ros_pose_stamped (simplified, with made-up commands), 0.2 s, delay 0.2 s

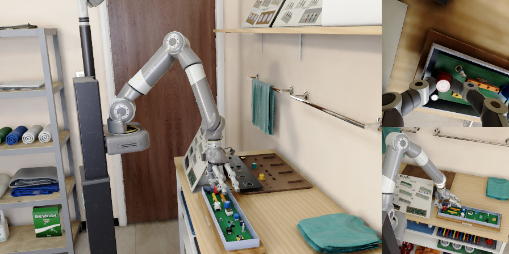R 393 -324 70, -2 -14 -99, 13 -98 14, 18, tips 0 -25 175, 30 115 164, 0 16 177, -30 115 164. Base. Camera -190 -1717 738, 31 92 -26, 94 -33 -4
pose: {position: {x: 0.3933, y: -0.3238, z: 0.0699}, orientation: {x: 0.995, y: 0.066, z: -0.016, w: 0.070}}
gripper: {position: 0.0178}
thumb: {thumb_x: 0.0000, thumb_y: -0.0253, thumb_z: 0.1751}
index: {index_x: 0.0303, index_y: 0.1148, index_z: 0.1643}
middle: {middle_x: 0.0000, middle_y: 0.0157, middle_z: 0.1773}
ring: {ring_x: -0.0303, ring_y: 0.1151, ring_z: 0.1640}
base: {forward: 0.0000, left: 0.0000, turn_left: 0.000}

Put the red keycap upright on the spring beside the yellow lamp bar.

pose: {position: {x: 0.3926, y: -0.3273, z: 0.0663}, orientation: {x: 0.997, y: 0.066, z: -0.002, w: 0.027}}
gripper: {position: 0.0029}
thumb: {thumb_x: 0.0000, thumb_y: -0.0140, thumb_z: 0.1713}
index: {index_x: 0.0303, index_y: 0.1151, index_z: 0.1641}
middle: {middle_x: 0.0000, middle_y: 0.0010, middle_z: 0.1713}
ring: {ring_x: -0.0303, ring_y: 0.1154, ring_z: 0.1638}
